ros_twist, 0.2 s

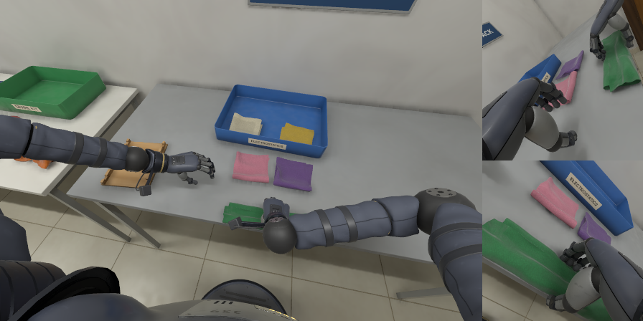R 374 -29 18, 2 0 -100, 100 2 2, 63, tips 15 9 125, 21 86 125, 4 86 126, -13 82 122, -28 82 109. L 462 209 67, 15 -34 -93, -38 85 -37, 50, tips 15 -15 124, 21 -79 125, 4 -79 125, -13 -79 122, -28 -81 109. Base. Head 10 52. Camera 124 13 640, 60 11 -79, 17 -98 0

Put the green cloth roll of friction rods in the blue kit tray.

right_twist: {linear: {x: -0.025, y: 0.001, z: -0.004}, angular: {x: 0.00, y: 0.00, z: 0.00}}
right_gripper: {position: 0.061}
right_thumb: {thumb_x: 0.000, thumb_y: 0.000, thumb_z: 0.000}
right_index: {index_x: 0.000, index_y: 0.000, index_z: 0.000}
right_middle: {middle_x: 0.000, middle_y: 0.000, middle_z: 0.000}
right_ring: {ring_x: 0.000, ring_y: 0.000, ring_z: 0.000}
right_little: {little_x: 0.000, little_y: 0.000, little_z: 0.000}
left_twist: {linear: {x: 0.000, y: 0.000, z: 0.000}, angular: {x: 0.00, y: 0.00, z: 0.00}}
left_gripper: {position: 0.050}
left_thumb: {thumb_x: 0.000, thumb_y: 0.000, thumb_z: 0.000}
left_index: {index_x: 0.000, index_y: 0.000, index_z: 0.000}
left_middle: {middle_x: 0.000, middle_y: 0.000, middle_z: 0.000}
left_ring: {ring_x: 0.000, ring_y: 0.000, ring_z: 0.000}
left_little: {little_x: 0.000, little_y: 0.000, little_z: 0.000}
cmd_vel: {linear: {x: 0.000, y: 0.000}, angular: {z: 0.00}}
head: {pan: 0.00, tilt: 0.00}
